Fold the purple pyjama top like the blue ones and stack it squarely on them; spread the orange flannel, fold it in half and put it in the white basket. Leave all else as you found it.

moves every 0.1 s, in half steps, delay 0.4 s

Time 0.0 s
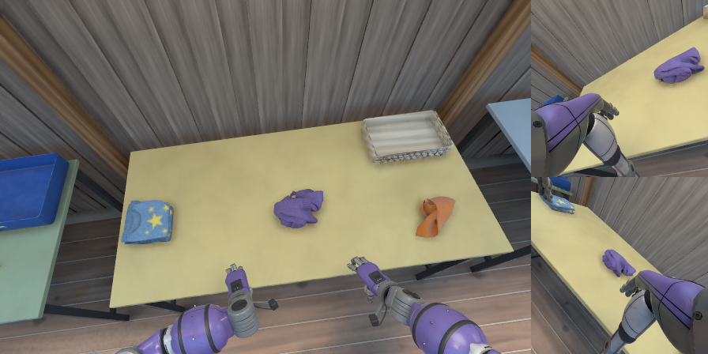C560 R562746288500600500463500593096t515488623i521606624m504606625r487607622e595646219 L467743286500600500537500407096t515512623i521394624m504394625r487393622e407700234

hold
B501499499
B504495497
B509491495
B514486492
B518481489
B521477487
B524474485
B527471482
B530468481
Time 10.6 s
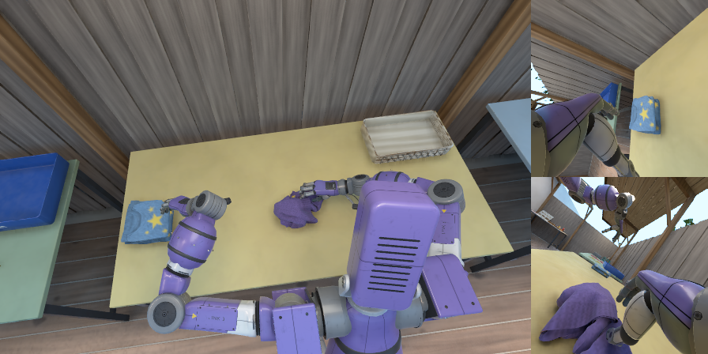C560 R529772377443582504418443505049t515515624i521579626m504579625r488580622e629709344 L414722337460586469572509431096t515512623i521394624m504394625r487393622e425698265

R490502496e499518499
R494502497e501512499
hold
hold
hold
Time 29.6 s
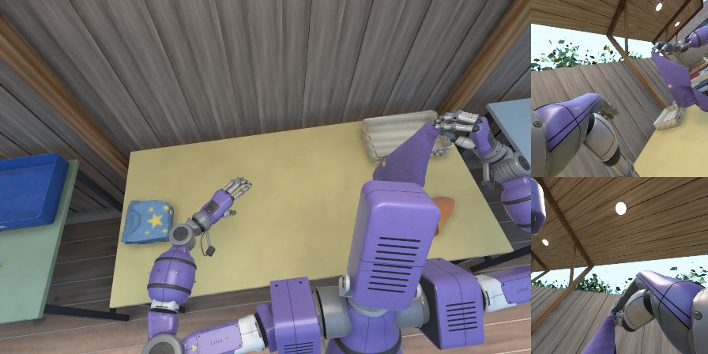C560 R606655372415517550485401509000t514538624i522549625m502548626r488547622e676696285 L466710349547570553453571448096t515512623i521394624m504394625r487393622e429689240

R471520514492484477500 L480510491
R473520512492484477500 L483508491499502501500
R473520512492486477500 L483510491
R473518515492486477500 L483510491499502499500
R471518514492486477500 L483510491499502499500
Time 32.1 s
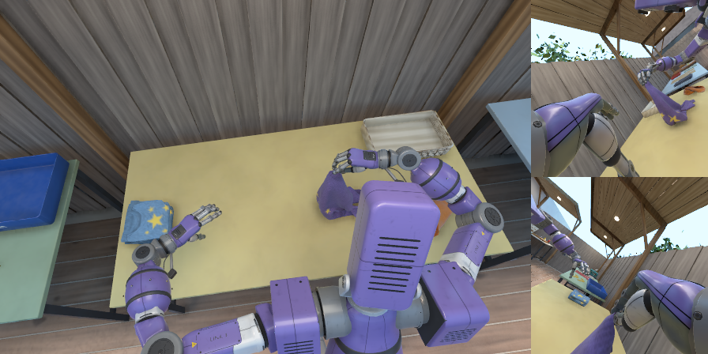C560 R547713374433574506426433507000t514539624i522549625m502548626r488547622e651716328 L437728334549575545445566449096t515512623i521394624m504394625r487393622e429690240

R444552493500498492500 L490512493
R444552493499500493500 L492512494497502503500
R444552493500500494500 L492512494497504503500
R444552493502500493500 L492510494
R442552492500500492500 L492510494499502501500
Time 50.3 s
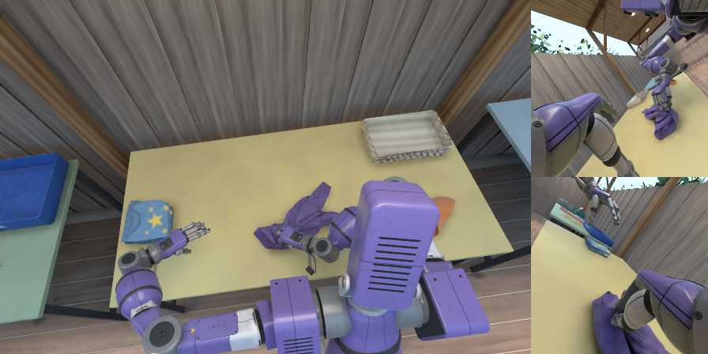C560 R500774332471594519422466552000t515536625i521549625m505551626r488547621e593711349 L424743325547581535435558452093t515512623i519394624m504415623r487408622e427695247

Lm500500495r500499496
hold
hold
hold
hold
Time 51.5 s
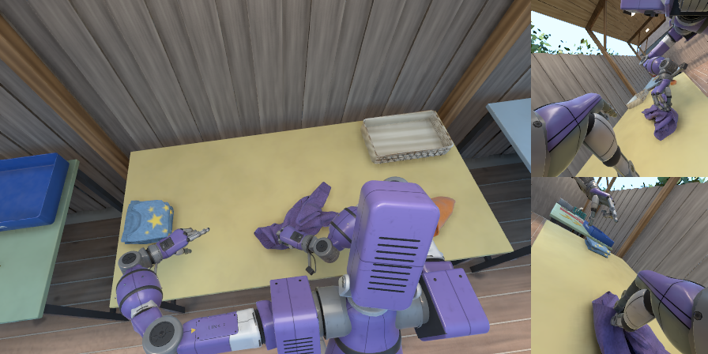C560 R500774332471594519422466552000t515536625i521549625m505551626r488547621e593711349 L425744325547581534434558452070t515512623i515397624m506456574r490460566e427695247

L546528514500512500500t500488500i500511500
L545528515500510500500t500490500i500511500
L545528515500510500500t500490500i500505500
L545530515500512500500t500491500i500505500
L545530515500512500500t500499499i500505499
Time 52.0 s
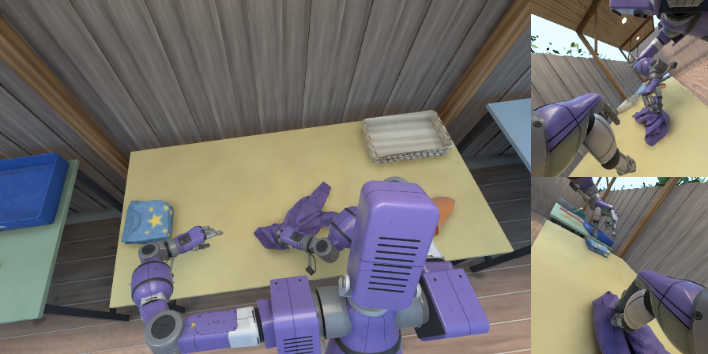C560 R500774332472594519422466552000t515536625i521549625m505551626r488547621e593711349 L438752329551581528429558460041t515494625i515419626m506456574r490460566e426698251

L545528515501512501500t500489498i501516497m500500498r500500498
L545528515501512501500t500497500i499500500m500501500r499500500
L545528515500512500500t500492499i500505499m500500499r500500499
L544528514500510500500t500501501i499492501m500500501r500500501
L545530515500510500500
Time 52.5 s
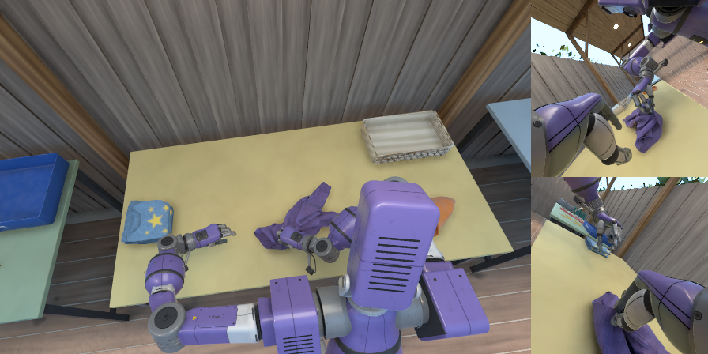C560 R500774332472594519422466552000t515536625i521549625m505551626r488547621e593711349 L450760333553581523425558468022t515480625i516430626m506456574r490460566e425703256

L546530516500512500500
L545528515500512500500
L544528514500510500500e505522531
L544528514500510500500e505516531
L527518510e504512521
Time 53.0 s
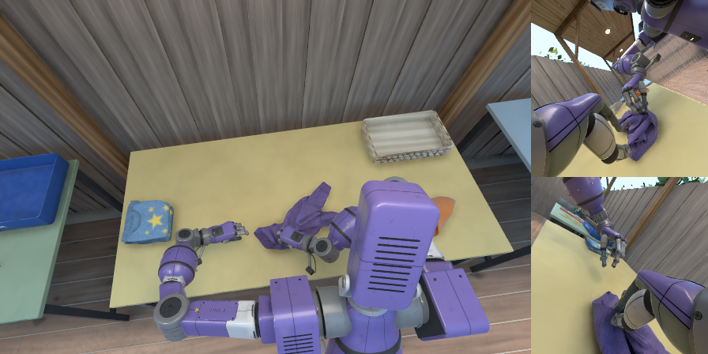C560 R500774332472594519422466552000t515536625i521549625m505551626r488547621e593711349 L462768337555582517422558476016t515475624i515432625m506456574r490460566e425709263

hold
hold
hold
L500498500500502500500
L501500499t500496500i500502500
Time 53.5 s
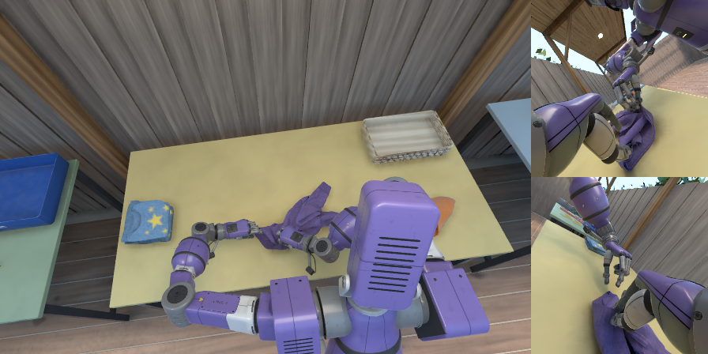C560 R500774332472594519422466552000t515536625i521549625m505551626r488547621e593711349 L473775340557582512420558484018t515476625i515430625m506456574r490460566e427715271

L508510500500500500500t500495500i500504500
L514520500
L516524502i500501500
L516524502t500493499i500505499m500500499r500500499
L517526500t500499500i500501500m500500501r500500501
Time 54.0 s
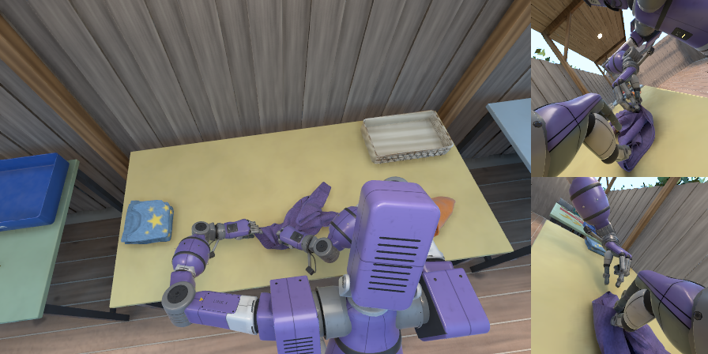C560 R500774332472594519422466552000t515536625i521549625m505551626r488547621e593711349 L473775340557582512420558484017t515476625i515430625m506456574r490460566e427715271

L516524502t500497499i500503499m500499500r500500499
L513516502t500503500i500500501m500500501r500500501
L513510502
L513504499t500501500i500498500
L513502499t500494499i500504498m500500498r500500499
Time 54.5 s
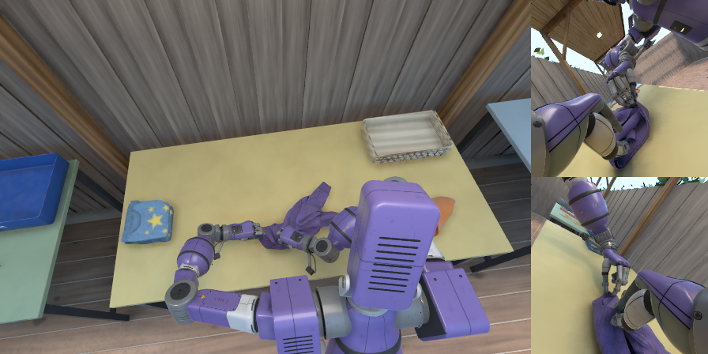C560 R500774332472594519422466552000t515536625i521549625m505551626r488547621e593711349 L478781340557582512420558484007t515468624i515436625m506457574r490460566e428718273

L511502500i500504499m500500497r500500497
L511502500i500504499
L510500499t500497500i500503500m500500497r500500497
L510500499t500499500i500501500m500500497r500500497
Lt500501501i500499501m500500497
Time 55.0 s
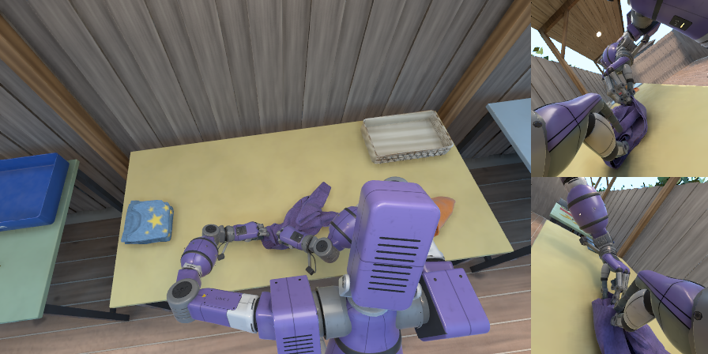C560 R500774332472594519422466552000t515536625i521549625m505551626r488547621e593711349 L481784340557582512420558484007t515468624i516436625m506456574r490460566e428720273

Lr500499499
Lm500500501
Lr500500501
Lm500500502r500500502
Lm500500502
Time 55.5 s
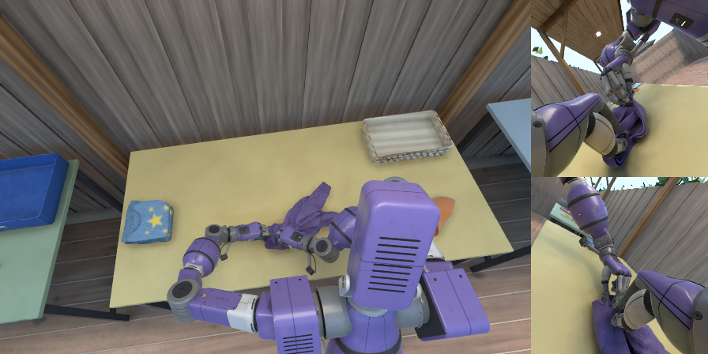C560 R500774332472594519422466552000t515536625i521549625m505551626r488547621e593711349 L484784340557582512420558484000t515464623i516440624m507456569r490460561e428720274

L501498501r500500502
L504494501m500500502
L504494501t500501500
L503494500i500499500
Lr500500501
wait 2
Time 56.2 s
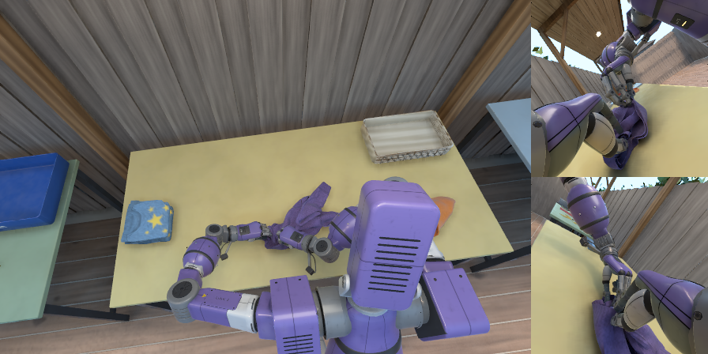C560 R500774332472594519422466552000t515536625i521549625m505551626r488547621e593711349 L484783340557582512420558484002t515465624i516439625m507457572r490459564e428720273

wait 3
Lt501493498i501507498
Lt502482494i503517494m500500498r500500498
Lt503472488i504527488m500500497r500500497
Lt503474487i504524488m500500497
Lm500500497r500500497
Lt502474487i503524487m500500497r500500497
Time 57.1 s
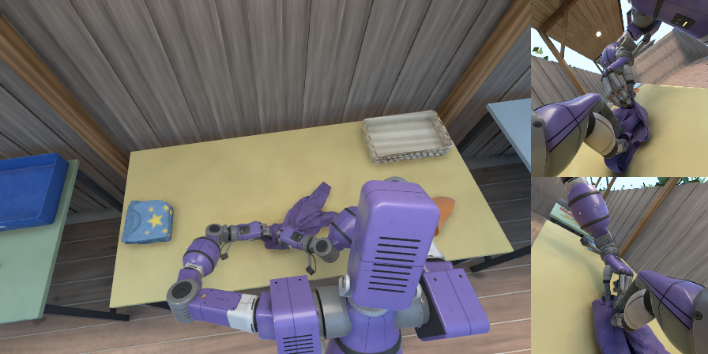C560 R500774332472594519422466552000t515536625i521549625m505551626r488547621e593711349 L484783340557582512420558484002t515465624i516439625m507457573r490459565e428719273

Lt503474487m500500497
Li504525487m500500497r500499497
Lm500500497
Lt503474487m500500497r500499497
Li504526486m500499498r500499498
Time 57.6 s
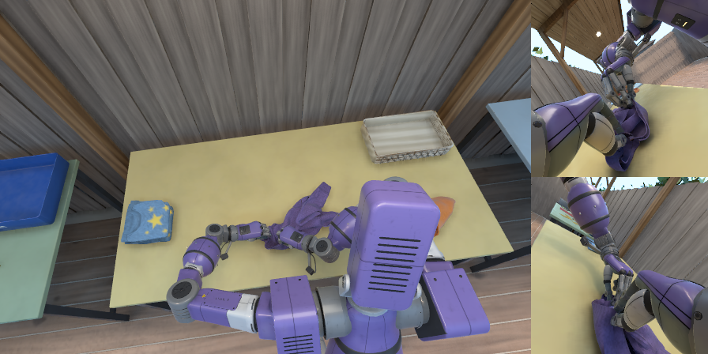C560 R500774332472594519422466552000t515536625i521549625m505551626r488547621e593711349 L484783340557582512420558484000t516458622i517445623m507456568r490459560e428719273

L500498500m500499498
L496492501r500499499
L493486501t503473486
L490486501
L489486503499498504500i504527486
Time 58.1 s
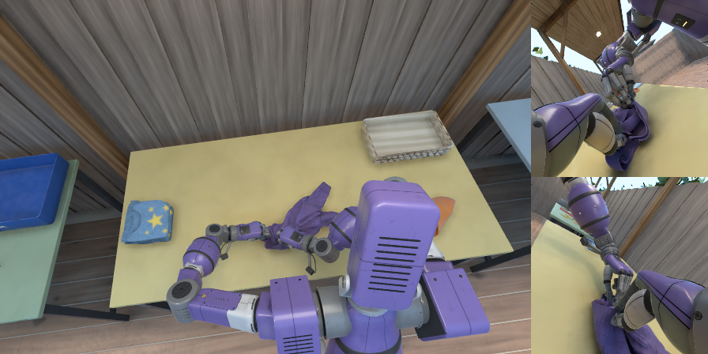C560 R500774332472594519422466552000t515536625i521549625m505551626r488547621e593711349 L484783340557582512420558484000t516457622i517445624m507456564r490458557e428719273

L487486507497496508500
L487486510497494514500
L488486511495492515500
L487484510497492514500i505527485
L487484510497492514500
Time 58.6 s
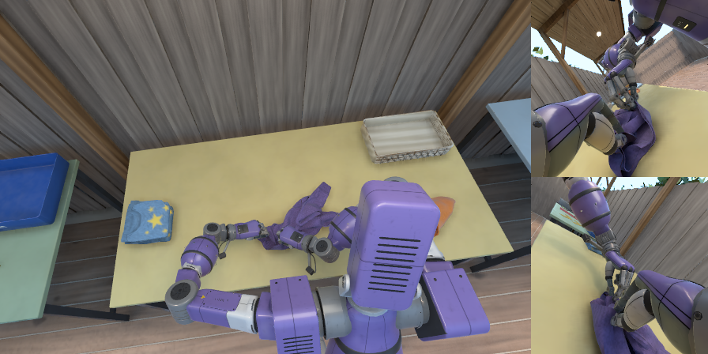C560 R500774332472594519422466552000t515536625i521549625m505551626r488547621e593711349 L482780341556582512419557483000t516457622i517445624m507455563r490457556e427718272

L490488510497494511500
hold
L499498501500498503500
hold
hold
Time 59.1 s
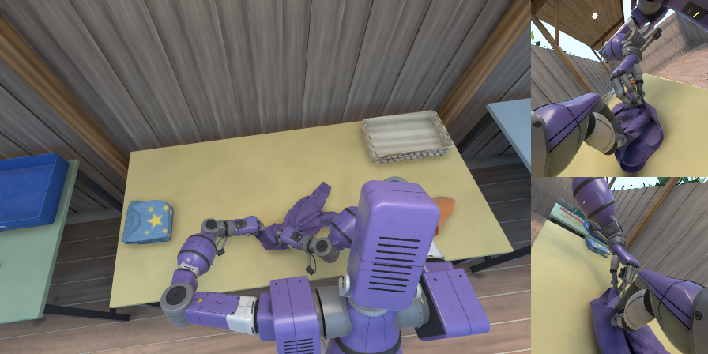C560 R500774332471594519422466552000t515536625i521549625m505551626r488547621e593711349 L478776344543589512414545476000t515458622i517446624m507455563r490457556e426713270

hold
Rt504531487i498482492m499491496
Rt502524491i498486494m499493497
Rt502519493i499489495m499495497
Rt502516495i499491497m501496498
Rt501514496i498494497
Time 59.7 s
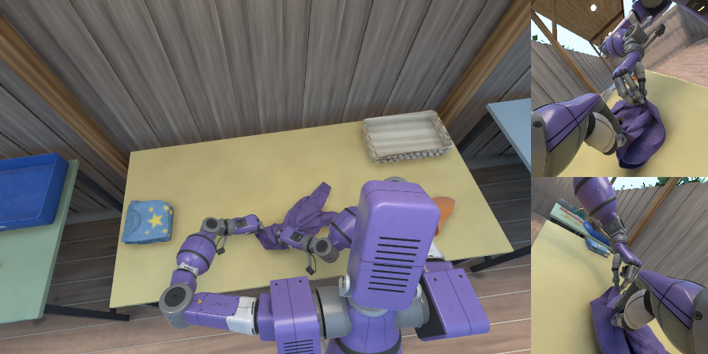C560 R500774332471594519422466552000t515536625i521549625m505551626r488547621e593711349 L478775344540591512413542474000t515458622i516446624m507455563r490457556e426713269

Rt501513497i498495498m501497499
Rt501511497i499494498
Rt501510497i499494498m500497499
Rt501509498
Rt501509498i499495498m500498499
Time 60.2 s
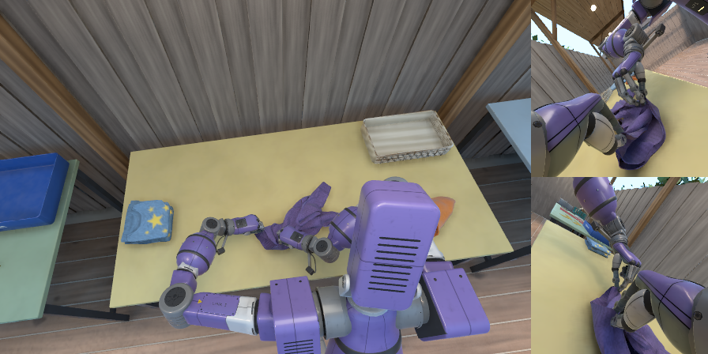C560 R500774332471594519422466552000t515535625i522549625m504551626r488547621e593711349 L478775344541591512413542474000t515458622i516446624m507455563r490457556e426713269

Rt501508498
hold
Ri500497499 Le501512496
hold
Le502516493
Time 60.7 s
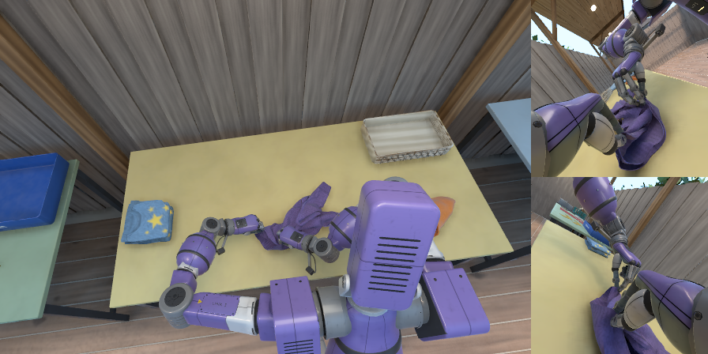C560 R500774332471594519422466552000t514534626i521549625m504551626r488547621e593711349 L478775344541591512413542474000t515458622i516446624m507455563r490457556e426713269

Le503522492
Le503522492
Le504524493
Le504524490
Le506528492
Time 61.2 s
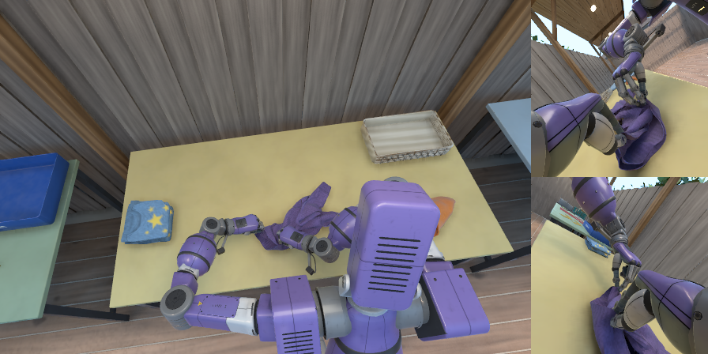C560 R500774332471594519422466552001t514534626i522548625m504551626r488547621e593711349 L478775344541591512413542474000t515458622i516446624m507455563r490457556e426715268

Le507530490
Le510536490
Le513542490
Le517550492
Le521554493
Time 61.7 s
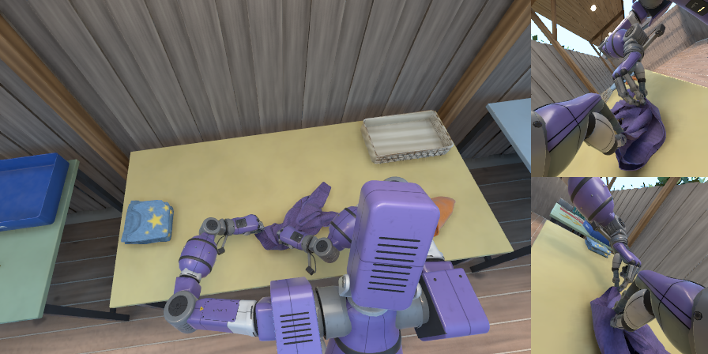C560 R500774332471594519422466552001t514534626i522548625m504551626r488547621e593711349 L478775344541591512413542474000t515458622i516446624m507455563r490457556e428722266

Le526558495
Le531562498
Le537564501
Le541564505
Le545564509
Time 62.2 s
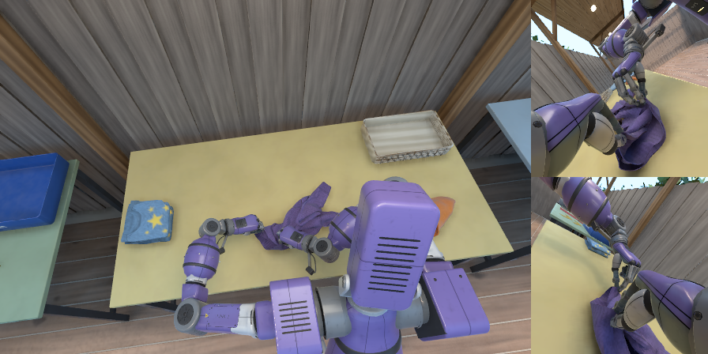C560 R500774332471594519422466552001t514534626i522548625m504551626r488547621e593711349 L478775344541591512413543474000t515458622i516446624m507455563r490457556e432734263

Le548562515
Le553558521
Le558556525
Le560550531
Le559544535
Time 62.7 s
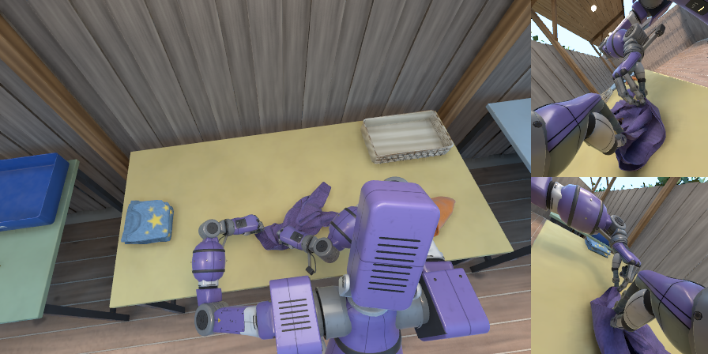C560 R500774332471594519422466552001t514534626i522548625m504551626r488547621e593711349 L478775344541590513413543474000t515458622i516446624m507455563r490457556e442751263

L498498507499494504500
L497496514496484507500
L495492518496478507500
L495492521496476507500
L495492521497476508500
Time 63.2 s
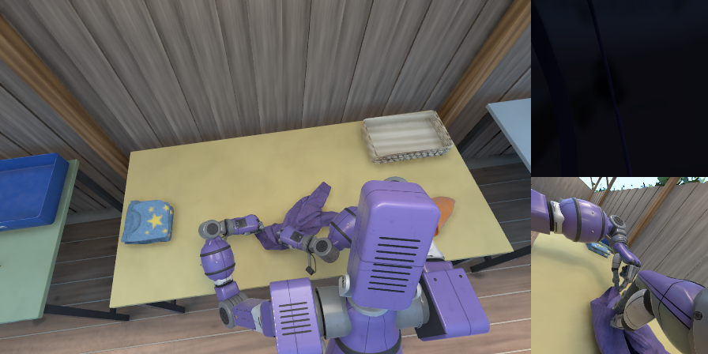C560 R500774332472594519422466552001t514534626i522548625m504551626r488547621e593711349 L478775345540591513414542472000t515458622i516446624m507455563r490457556e458766270

L497492520496476510500
L495492518494476508500
L495492518496478507500
L495492521497478508500
L495492521497478508500
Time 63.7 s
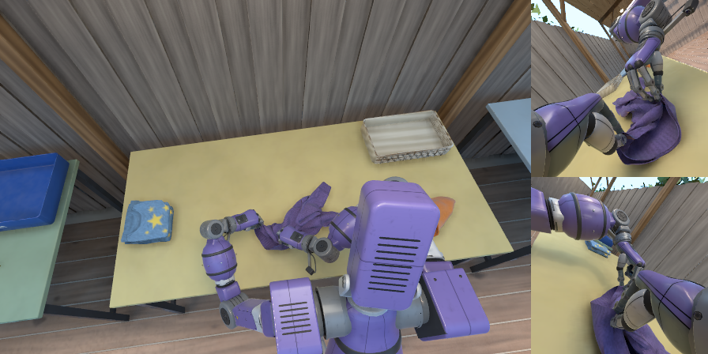C560 R500774332471594519422466552001t514534626i522548625m504551626r488547621e593711349 L476773350529594516419534452000t515458622i516446624m507455563r490457556e458766270

L498496521496476507500
L498500524493476507500
L501502527491476508500e515506524
L499502528491476508500e519508529
L501502527491478505500t505473486
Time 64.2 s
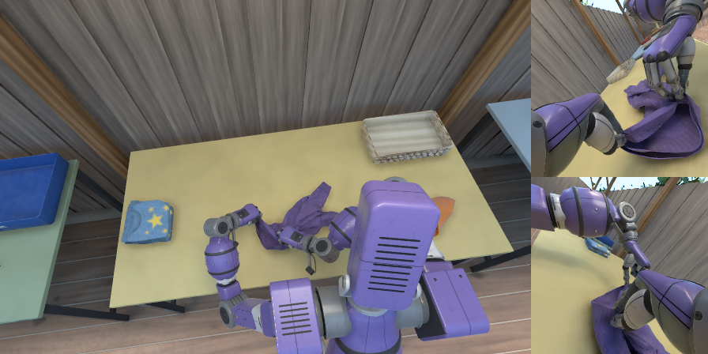C560 R500774332471594519422466552000t514535626i522548625m504550626r488547621e593711349 L475772356519597517429526435000t516457622i516446624m507455563r490457556e458765270

L501502527491478508500
L500506525490476510500i505525486
L500502525491478508500
L500500517496484504500
L501500507499494501500
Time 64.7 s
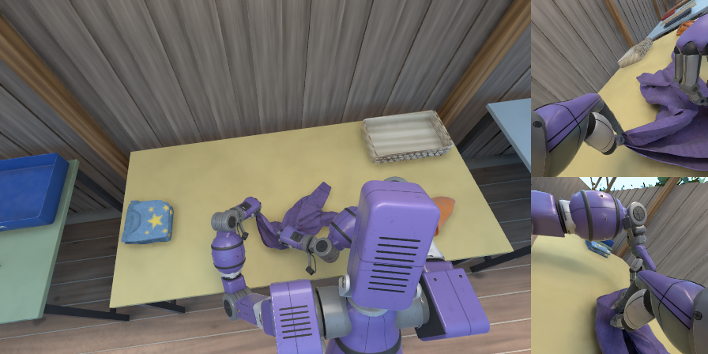C560 R500774332471594519422466552000t514535626i522548625m504550625r488547621e593711349 L474772362510599513442516420000t511456622i517448623m507455563r490457556e460766276

hold
hold
hold
hold
Li505525486
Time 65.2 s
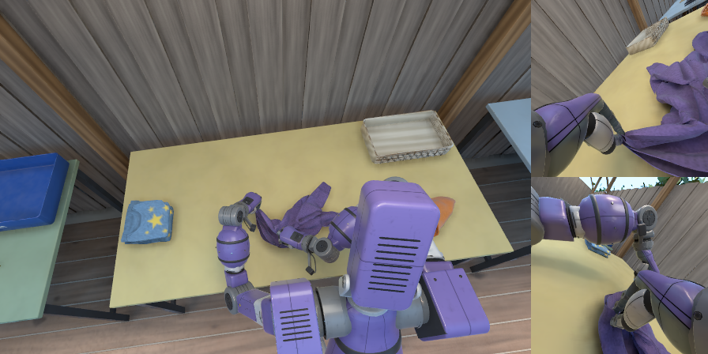C560 R500774332471594519422466552000t514535626i522548625m504550625r488547621e593711349 L474773366505600508453509412000t509455621i517448623m507455563r490457556e461766280

hold
Rt501509498i499496499
Rt502518494i498491496m500496498
Rt503529488i497485493m500493496
Rt505538481i497479489m501490494
Rm501491495
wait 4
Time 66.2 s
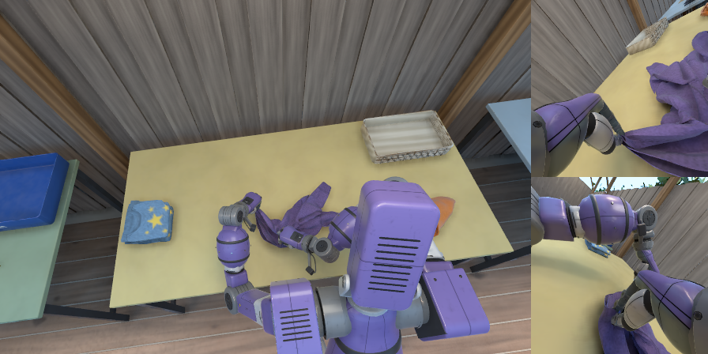C560 R500774332471594519422466552000t514538625i523549625m504549625r488547621e593711349 L474773366504600508452509413000t509455621i517448623m507455563r490457556e461766280

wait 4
R496500496e499510499 L500502511500508500500
R493502493e497520497 L500506523500516500500
R492502491e497524497 L499506528500520500500
R492502491e496522496 L501506527500520500500
R493502490e493516496 L502504528500520500500
